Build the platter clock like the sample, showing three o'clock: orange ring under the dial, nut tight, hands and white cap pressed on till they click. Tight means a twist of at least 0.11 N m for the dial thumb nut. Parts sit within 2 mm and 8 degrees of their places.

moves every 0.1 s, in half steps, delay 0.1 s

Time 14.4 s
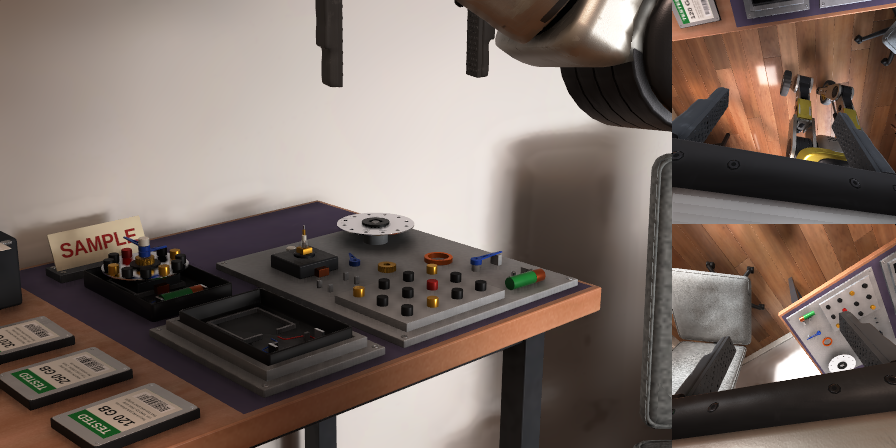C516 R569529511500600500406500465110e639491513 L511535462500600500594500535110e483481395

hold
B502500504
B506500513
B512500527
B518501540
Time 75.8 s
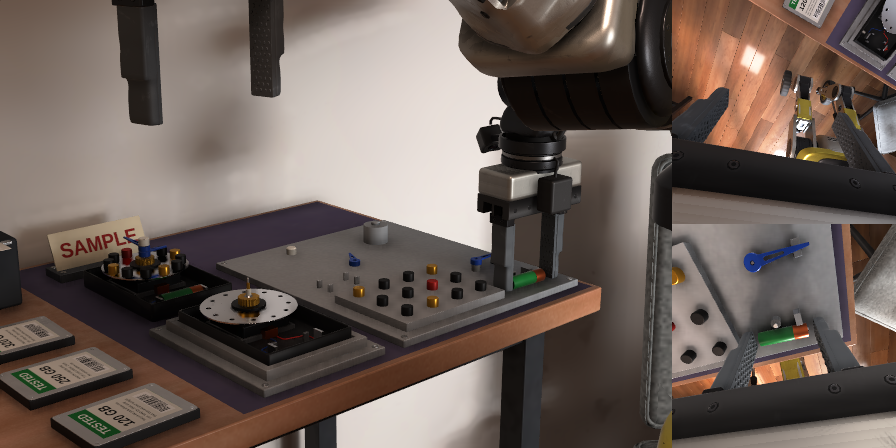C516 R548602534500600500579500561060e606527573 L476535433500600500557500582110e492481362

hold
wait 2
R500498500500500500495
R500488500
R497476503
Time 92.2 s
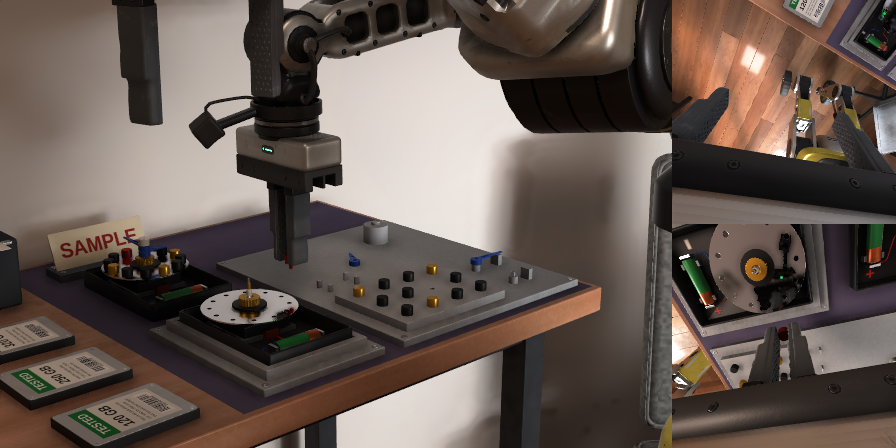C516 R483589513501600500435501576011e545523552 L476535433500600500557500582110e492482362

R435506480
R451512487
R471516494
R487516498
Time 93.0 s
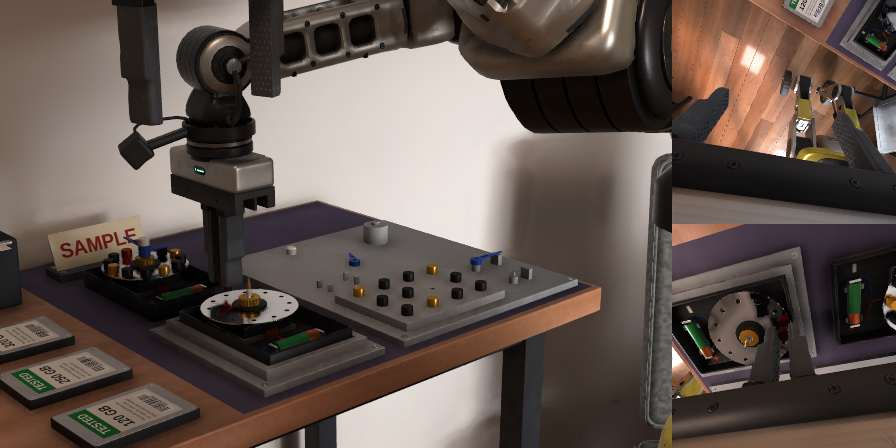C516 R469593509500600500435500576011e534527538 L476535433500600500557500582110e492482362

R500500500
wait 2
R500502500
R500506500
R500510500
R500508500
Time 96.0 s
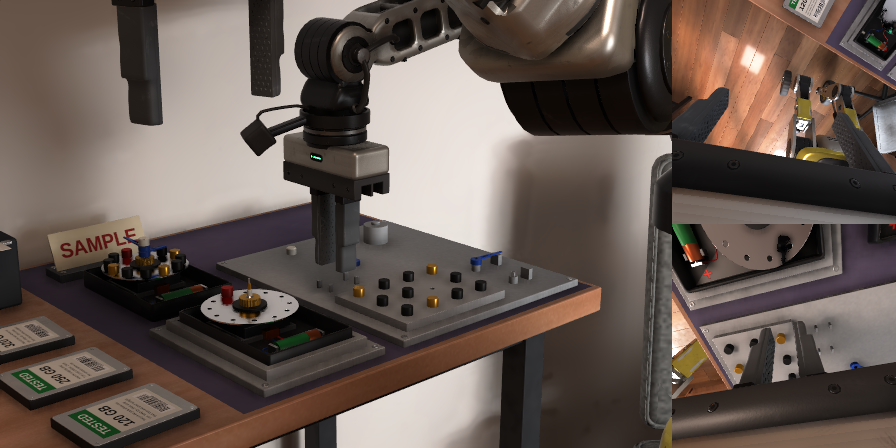C516 R500593520499600500435500576022e557523561 L477535433500600500557500582110e492482362

R522520507
R507514502
R500508500
R500504500
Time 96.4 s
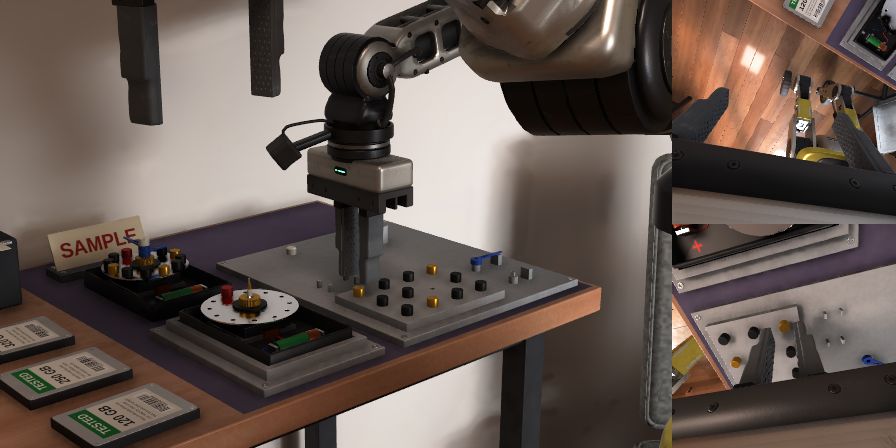C516 R503596520500600500435500576022e559524563 L476535433500600500557500582110e492482362

R500502500
hold
hold
R500506500
R500514500
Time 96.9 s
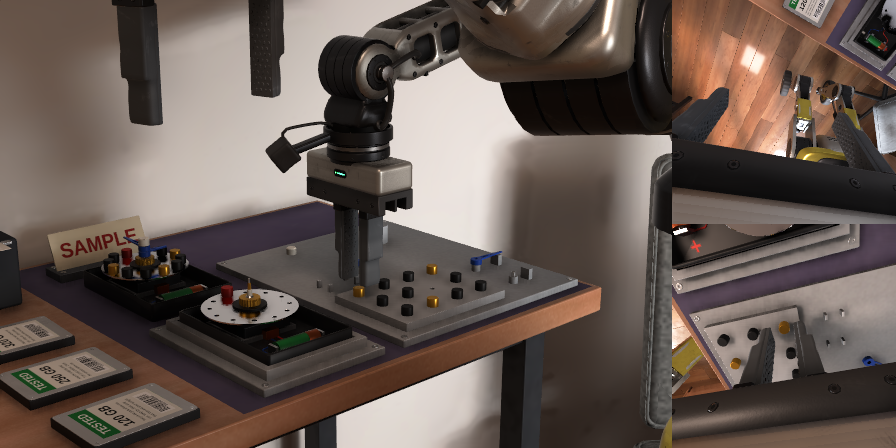C516 R503597520500600500435500576022e559525563 L476535433500600500557500582110e492482362

R500518500
R500516500
R500510500
hold
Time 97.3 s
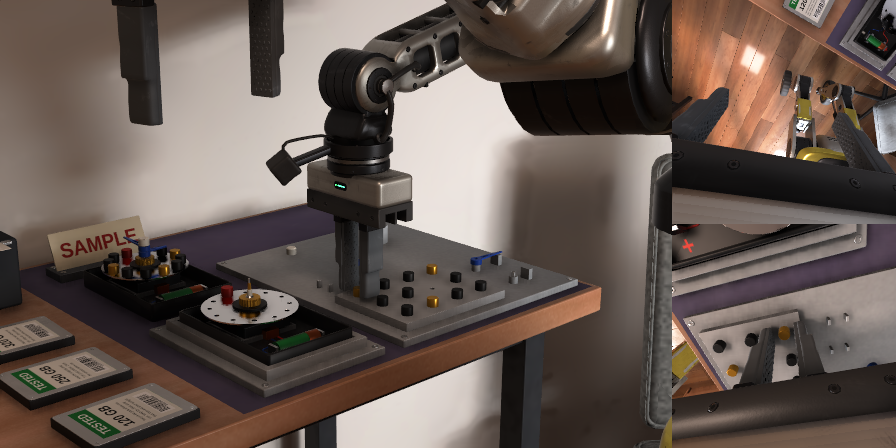C516 R503600520500600500435500576022e558527562 L476535433500600500557500582110e492482362

hold
R500500500500500500487
hold
hold
hold
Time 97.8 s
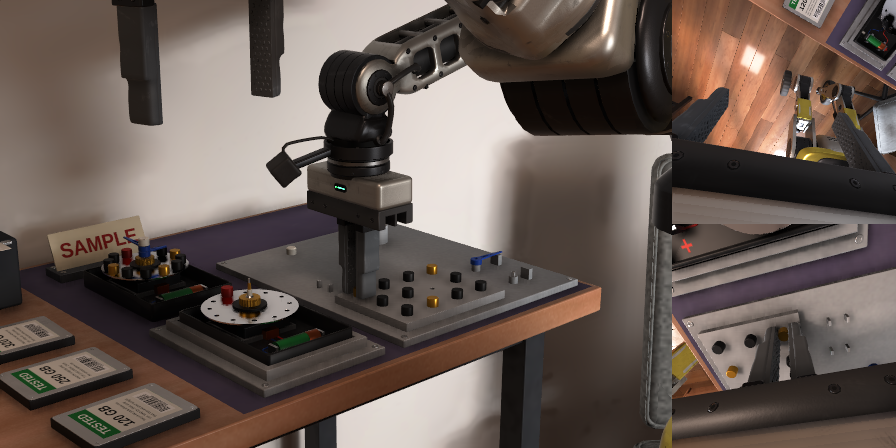C516 R503600520500600500435500576011e558527562 L476535433500600500557500582110e492482362

hold
R500490500500500500497
R497478497
R484464482
R470458460
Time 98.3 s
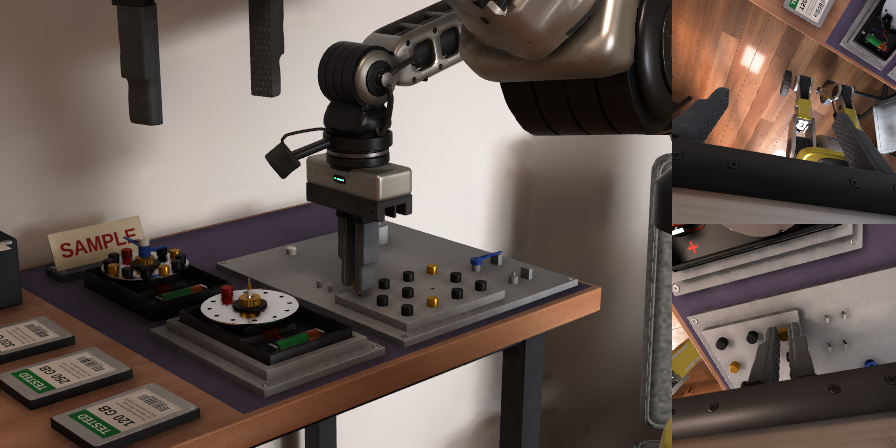C516 R502597520500600500435500576011e558525562 L476535433500600500557500582110e492482362

R457464445
R449474436
R449484433
R450490435
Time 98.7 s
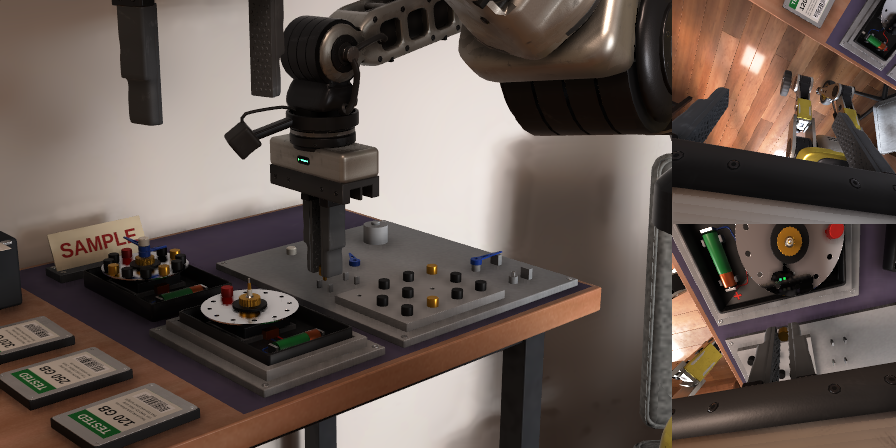C516 R492590508500600500435500576011e548523555 L476535433500600500557500582110e492482362

R458496444
R465502454
R474508467
R482512476
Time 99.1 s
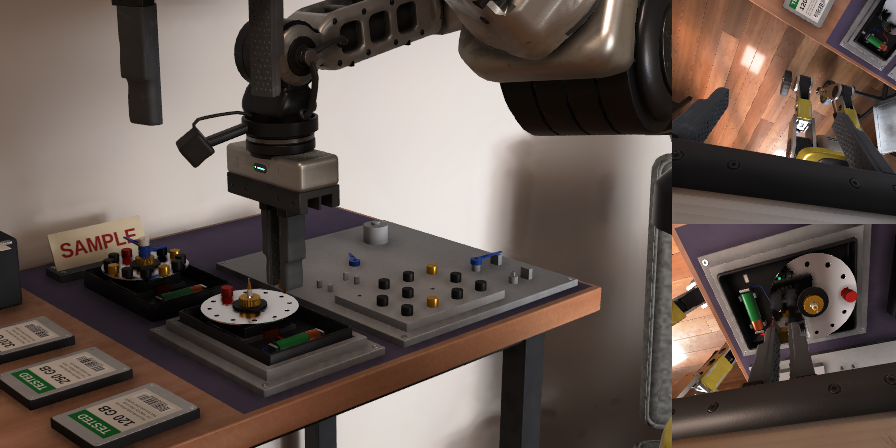C516 R484590496501600500435500576011e538523544 L476535433500600500557500582110e492482362

R491514490
R496514498
R500510500
R500506500
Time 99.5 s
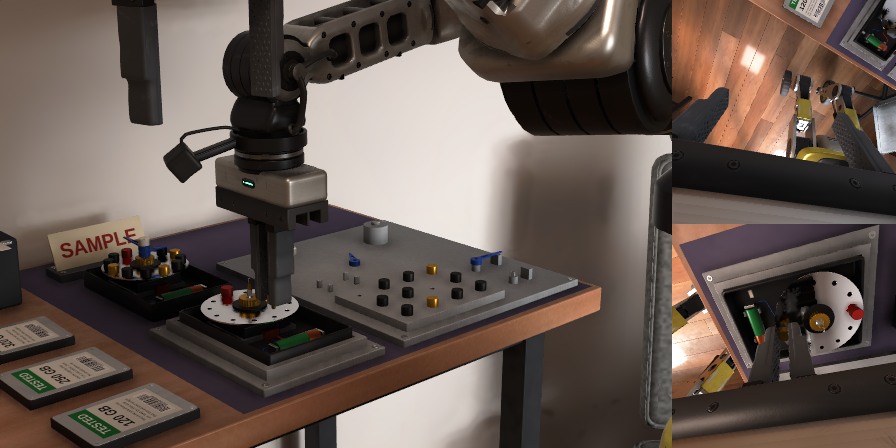C516 R482592494500600500435500576011e536525541 L476535433500600500557500582110e492482362

R500504500
hold
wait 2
R500502500
R500506500
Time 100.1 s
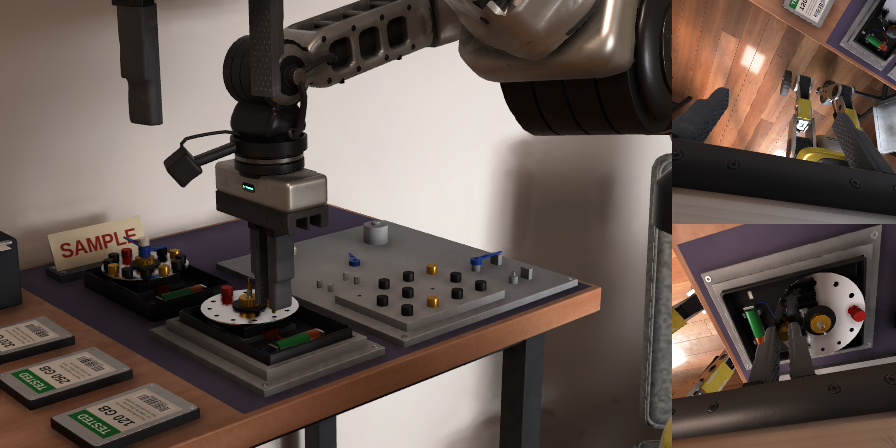C516 R482593494500600500435500576011e536526541 L476535433500600500557500582110e492482362

R500508500
R500508500
hold
R500502500
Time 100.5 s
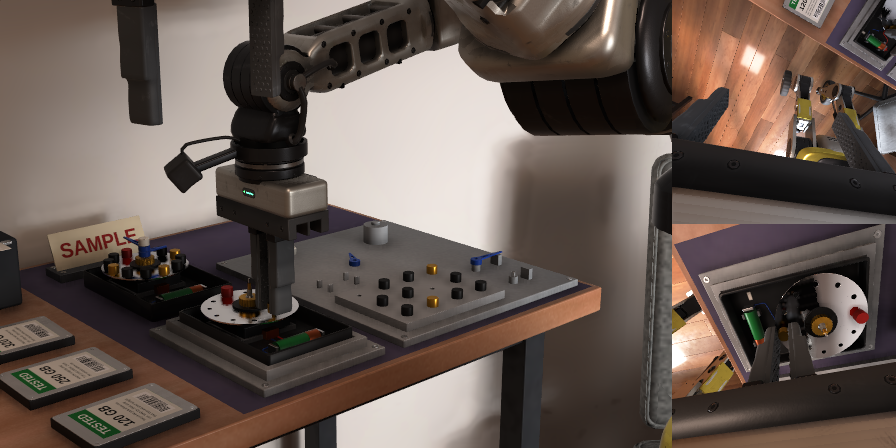C516 R482595494500600500435500576011e536527541 L476535433500600500557500582110e492482362

hold
hold
R500502500
R501504501
R501504501
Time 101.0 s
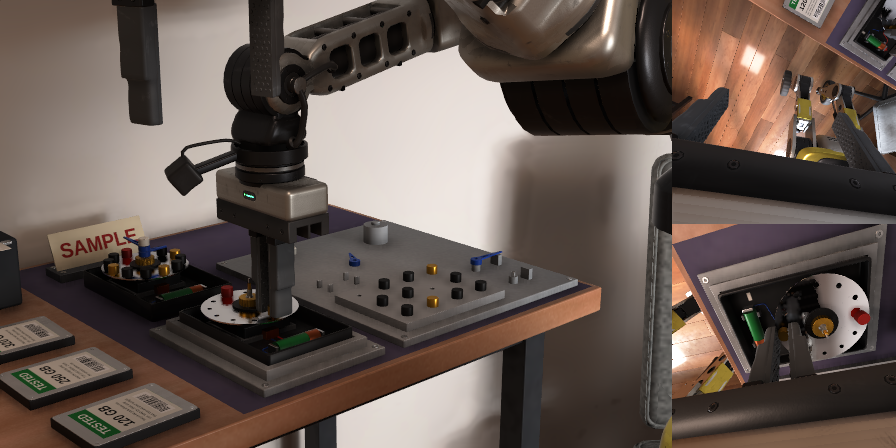C516 R482595494500600500435500576011e536527541 L476535433500600500557500582110e492482362

R500504500500500500506
hold
hold
hold
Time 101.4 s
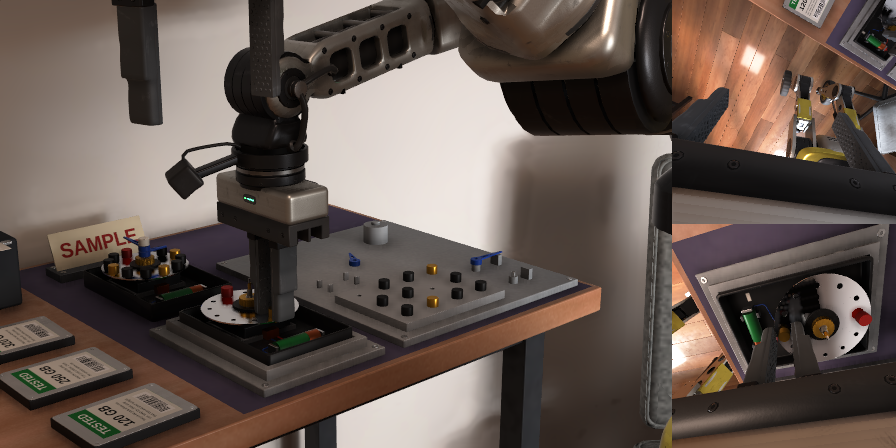C516 R482596494500600500435500576017e536527541 L476535433500600500557500582110e492482362

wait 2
R500490500
R505480503500502500500
R527476522500508500500
R553478539500514500505
R570488553500520500500
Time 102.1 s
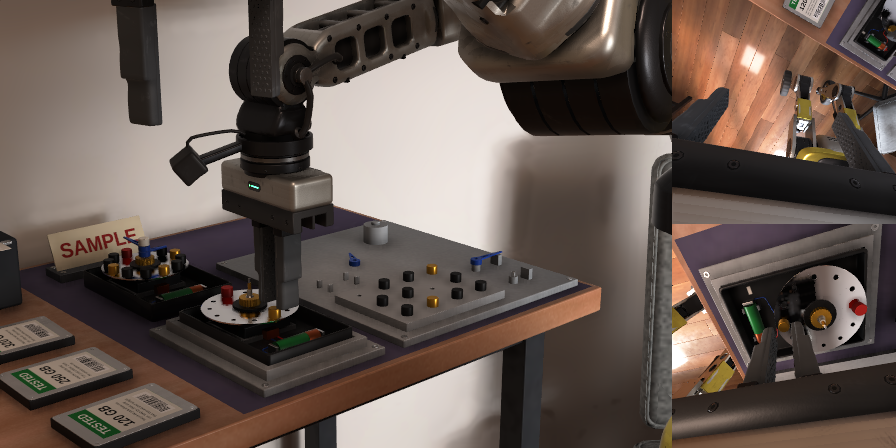C516 R484593496500600500437500577017e538525543 L476535433500600500557500582110e492482362

R577496557500522500500
R577506557500520500500e566488559
R569514551500518500500e562492549
R553520539500516497500e550506536
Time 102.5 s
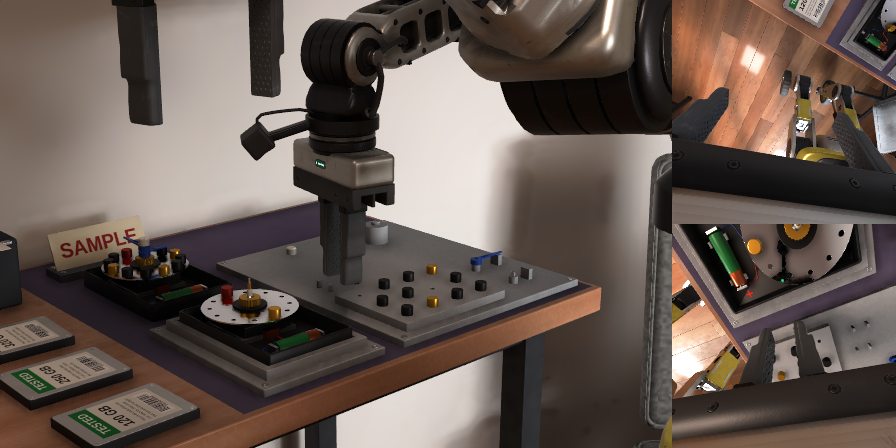C516 R500591508499600500449500586022e551522557 L476535433500600500557500582110e492482362

R535522525500510497500e531512520
R516518512
R504512504500502500500
R500508500
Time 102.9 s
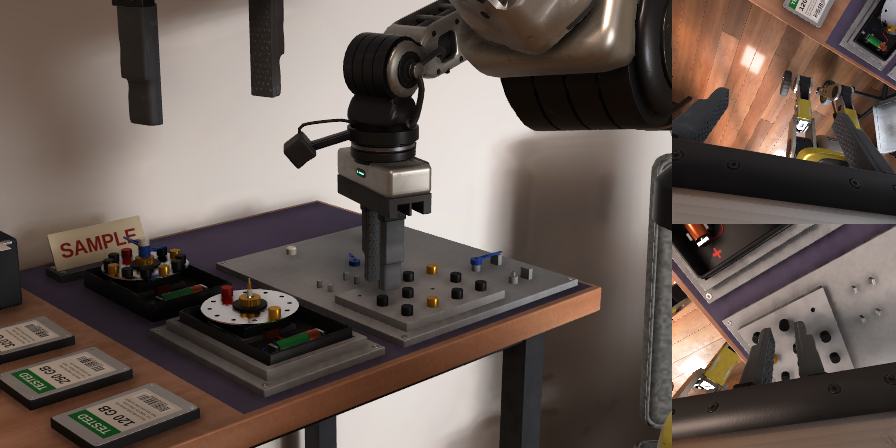C516 R508595514500600500456500590022e559524563 L476535433500600500557500582110e492481362

hold
R500502500
hold
hold
R499506499
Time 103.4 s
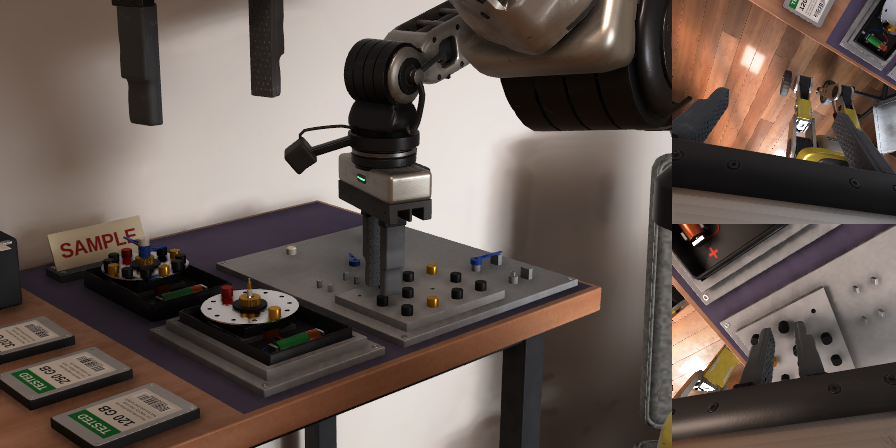C516 R509597514500600500456500590022e559524563 L476535433500600500557500582110e492481362

R499514499
R500518500
R499516501
R500510500
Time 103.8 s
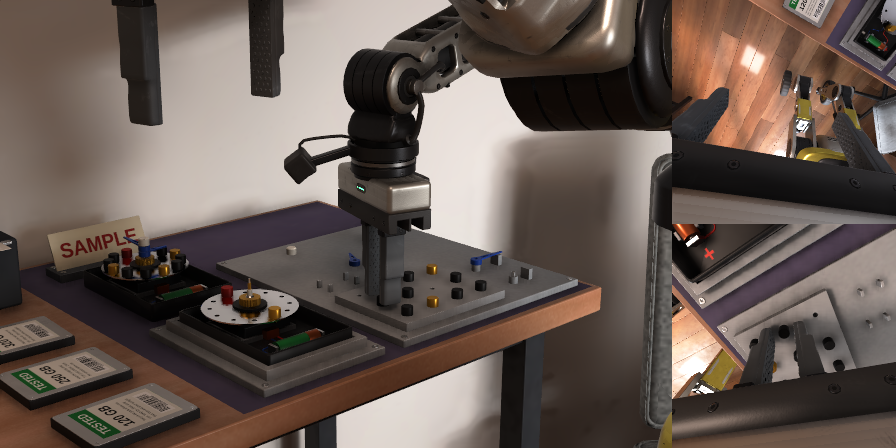C516 R508599514500600500456500590022e558526563 L476535433500600500557500582110e492481362

R500504500
hold
R500500500500500500487
R500500500
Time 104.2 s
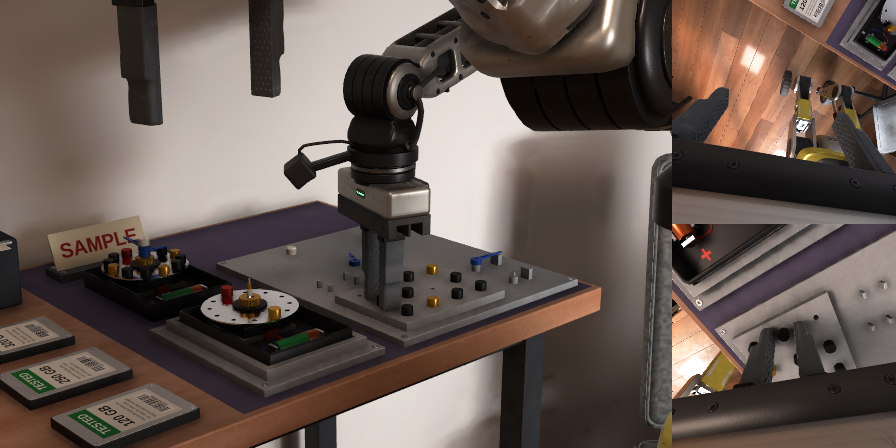C516 R508600514500600500456500590022e558527562 L476535433500600500557500582110e492481362

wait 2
R500498500500500500497
R500490500
R496478501
R475464498500506500500
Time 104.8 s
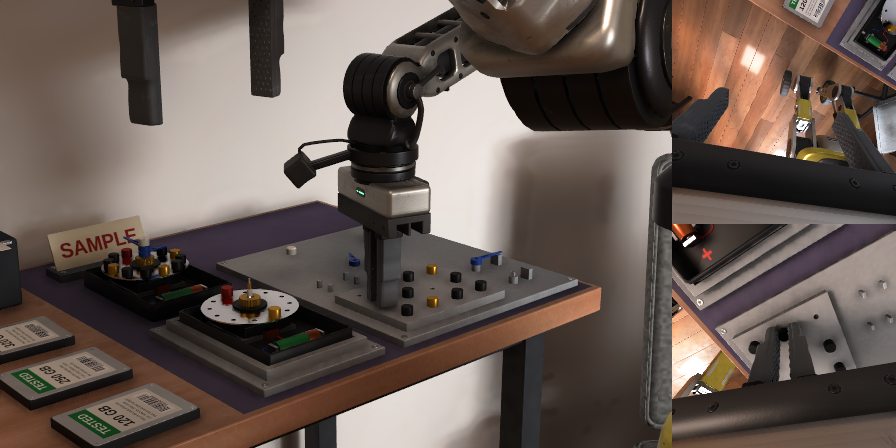C516 R508599514500600500456500590011e558525563 L476535433500600500557500582110e492481362

R448458495500514500500
R427464493500518500500
R417474493500518500500
R414482493500516500500
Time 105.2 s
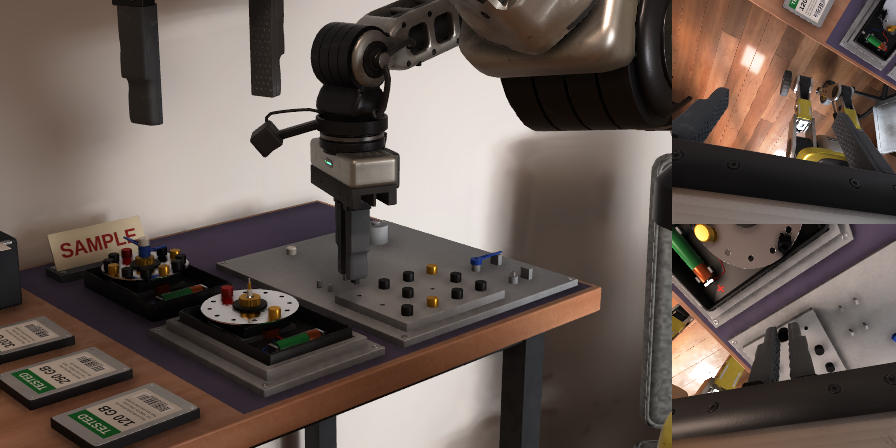C516 R498592513500600500464500593011e553523559 L476535433500600500557500582110e492481362

R417490493501516501500
R428498494501514501500
R439502495500512500500
R455508497500510500500
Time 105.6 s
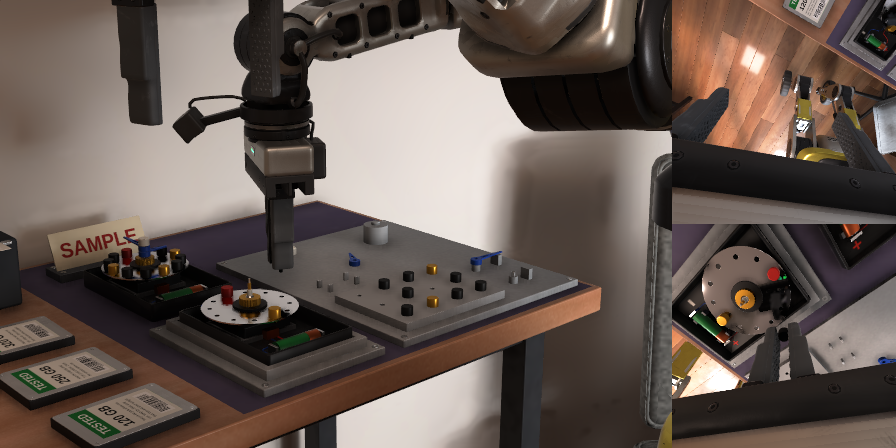C516 R480589511500600500476500597011e540524546 L476535433500600500557500582110e492481362

R469514498501506501500
R484516500
R496514501
R500510500
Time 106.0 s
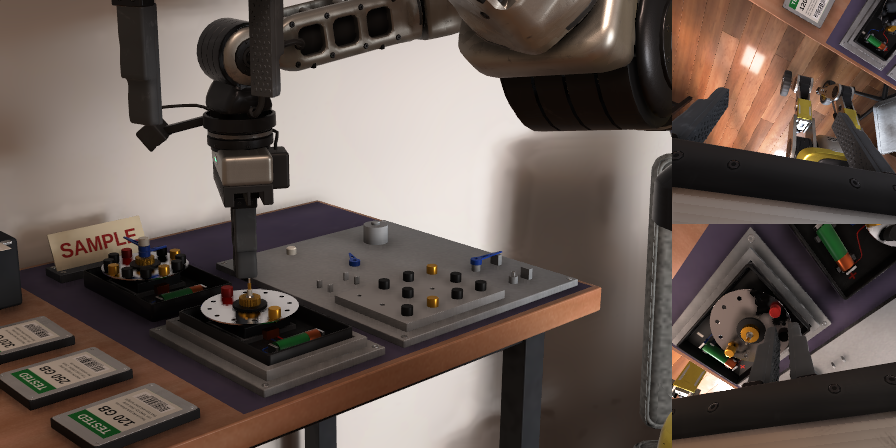C516 R474592511500600500480500598011e537526543 L476535433500600500557500582110e492481362

hold
R500502500500502500500
hold
hold
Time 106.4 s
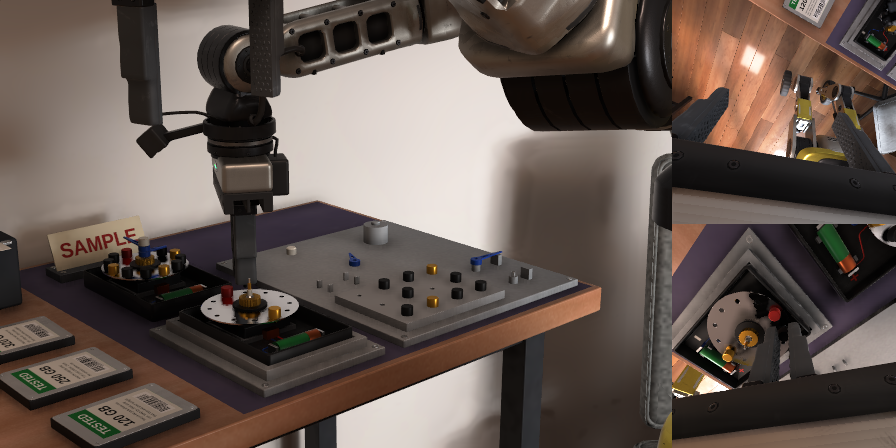C516 R474593511500600500481500598011e537526543 L476535433500600500557500582110e492481362

hold
R500504500
R500506500
R500508500
R500508500
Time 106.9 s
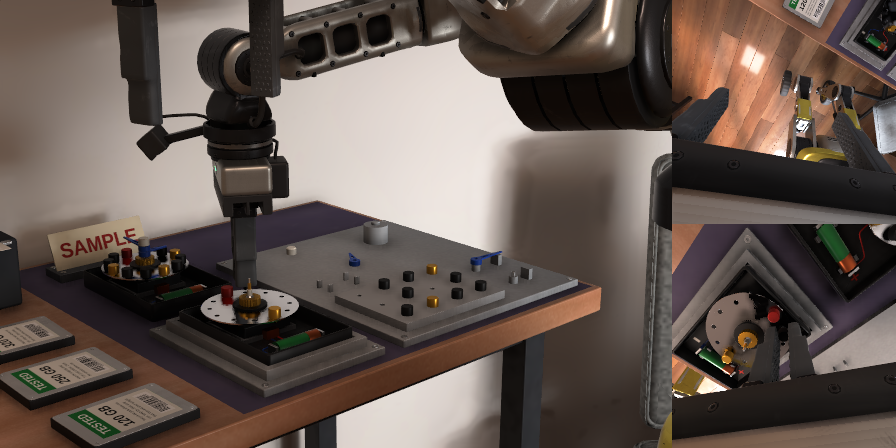C516 R474594511500600500481500598011e537526543 L476535433500600500557500582110e492481362

hold
hold
hold
R500504500
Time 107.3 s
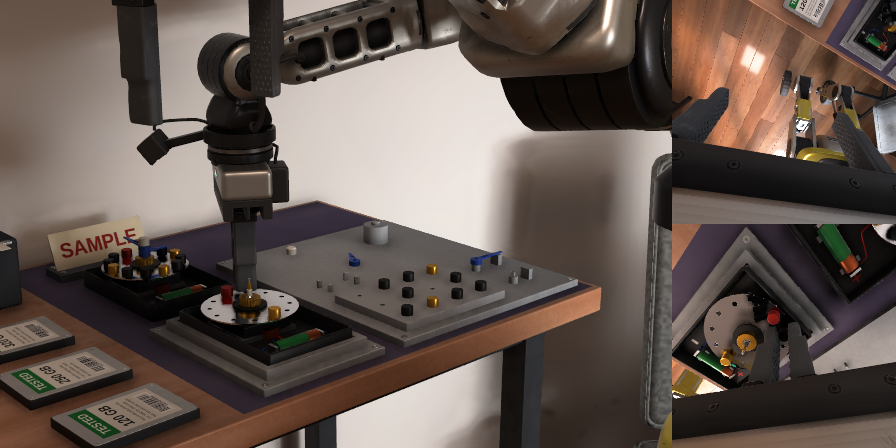C516 R474595511500600500481500598011e537527543 L476535433500600500557500582110e492481362

R500506500
R501506499
R501502499500500500506
hold
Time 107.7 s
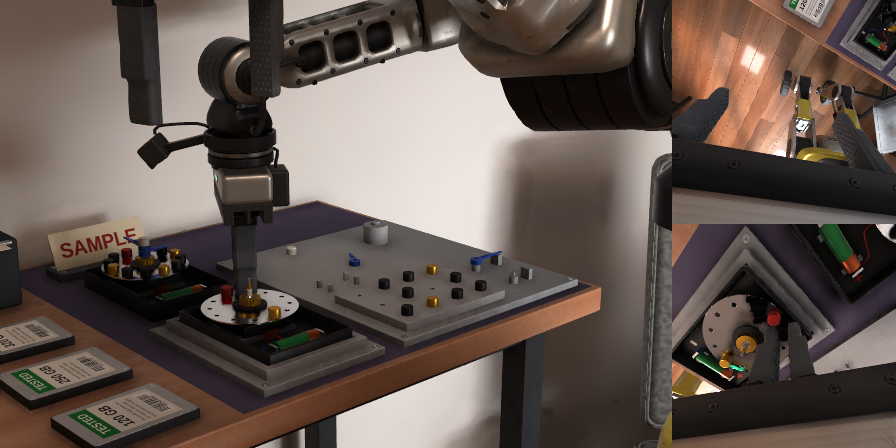C516 R474596511500600500481500598017e537527543 L476535433500600500557500582110e492481362

hold
hold
R500492500
R504482499
R530476498
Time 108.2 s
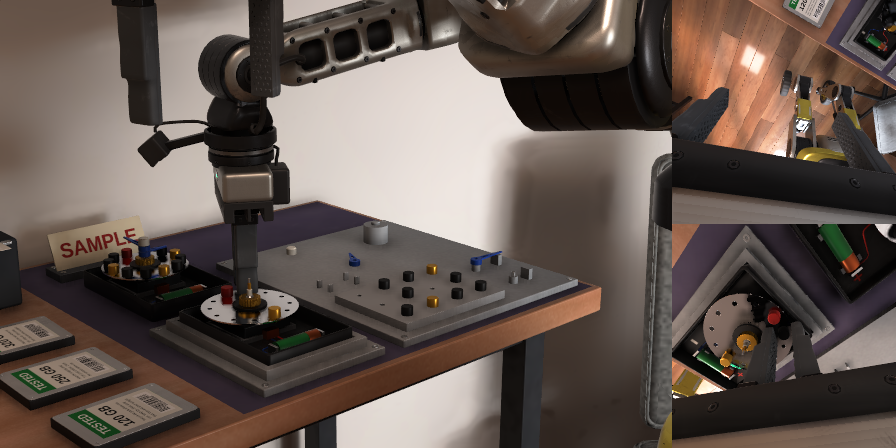C516 R474595511500600500481500598017e537527543 L476535433500600500557500582110e492481362

R560476495500500500505
R581482492
R590492490
R594502492
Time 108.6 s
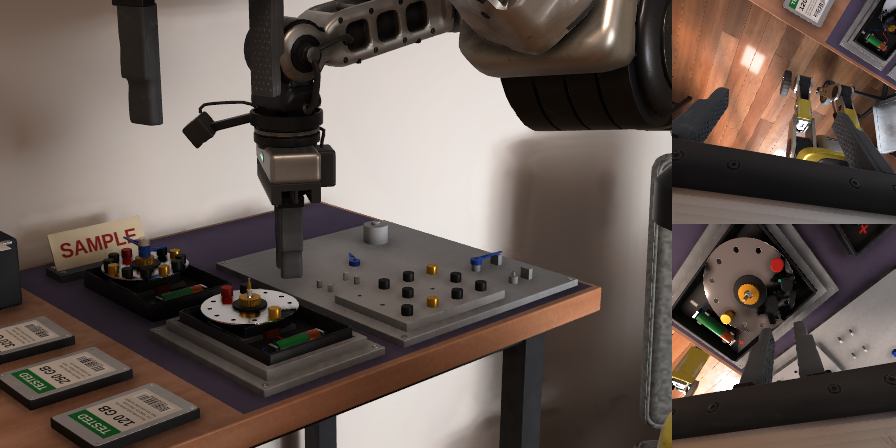C516 R488590509499600500481500598022e544524551 L476535433500600500557500582110e492481362

R594506492e547490541
R590510490
R580514491
R561520494
